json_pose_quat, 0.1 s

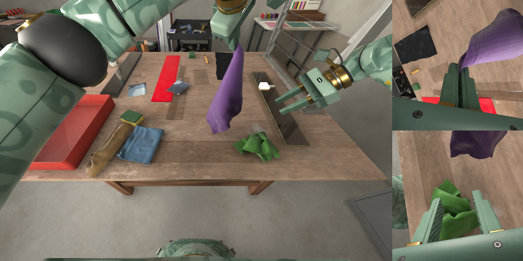R 533 -286 210, 10 64 -76, 100 -7 7, 40. L 629 -110 359, 51 -29 -81, -60 55 -58, 2. Base. Head 0 50. Camera 182 0 498, 64 0 -77, 0 -100 0
{"right": {"position": [0.533, -0.286, 0.210], "rotation": [0.212, -0.678, -0.648, -0.274], "gripper": 0.040}, "left": {"position": [0.629, -0.110, 0.359], "rotation": [0.181, -0.403, 0.861, -0.252], "gripper": 0.002}, "base": [0.000, 0.000, 0.000], "head": [0.002, 0.873]}

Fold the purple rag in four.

{"right": {"position": [0.533, -0.286, 0.209]}, "left": {"position": [0.654, -0.125, 0.354], "rotation": [0.188, -0.398, 0.852, -0.284], "gripper": 0.000}}
